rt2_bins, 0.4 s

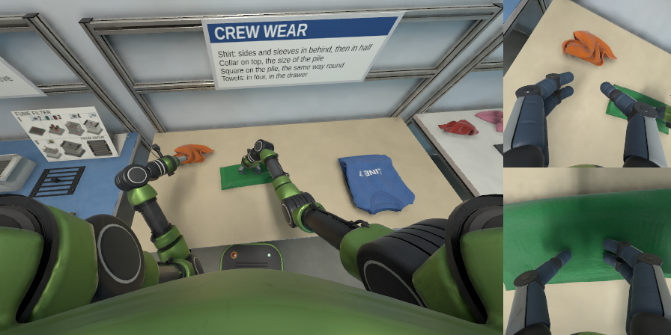R 567 11 826, 0 0 -100, 15 -99 0, 47, tips 0 -33 145, 12 31 147, -12 31 146. L 484 335 1075, 59 16 -79, 40 -91 11, 39, tips 0 28 145, 12 -28 147, -12 -27 146. Base. Head 0 60. Camera 100 1 1703, 49 0 -87, 0 -100 0

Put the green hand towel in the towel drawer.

0 128 129 124 128 128 128 160 128 128 128 128 128 128 128 128 128 128 128 128 128 128 128 175 128 128 128 128 128 128 128 128 128 128 128 128 128 128
